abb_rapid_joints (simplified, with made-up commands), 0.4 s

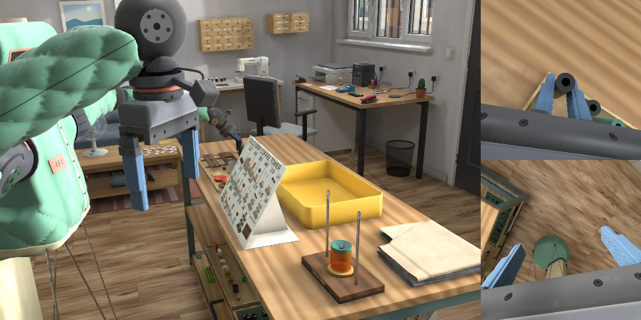R joints 148 81 -120 100 -76 115 -134, 587 -651 521, 0 0 -100, -43 -90 0, 110. L joints 106 94 -124 77 -114 34 -141, 625 1056 92, 53 43 -73, 63 -77 0, 18. Torso joints 649. Base. Camera 707 -1216 742, -3 95 -32, 100 2 -5
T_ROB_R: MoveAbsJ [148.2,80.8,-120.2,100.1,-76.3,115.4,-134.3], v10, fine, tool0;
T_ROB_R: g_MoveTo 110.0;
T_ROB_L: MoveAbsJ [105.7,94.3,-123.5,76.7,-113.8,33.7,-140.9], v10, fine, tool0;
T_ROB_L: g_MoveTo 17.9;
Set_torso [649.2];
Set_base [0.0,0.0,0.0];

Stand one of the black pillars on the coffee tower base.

T_ROB_R: MoveAbsJ [148.2,80.9,-120.2,100.1,-76.4,115.4,-134.4], v10, fine, tool0;
T_ROB_L: MoveAbsJ [107.3,96.7,-115.8,80.9,-114.8,42.6,-143.5], v200, fine, tool0;
T_ROB_L: g_MoveTo 0.3;
